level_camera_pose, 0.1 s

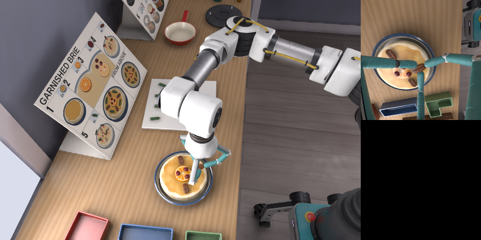R 25 788 373, 0 100 0, 64 0 -77, 18, tips 0 -15 166, 14 7 167, -13 8 167. Camera 841, -4 81 58, 100 5 0
R506697343500600500564500423018t500500500i500500500m500500500

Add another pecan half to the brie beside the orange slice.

R506702343500600500567500426003t500502499i498499499m503498499
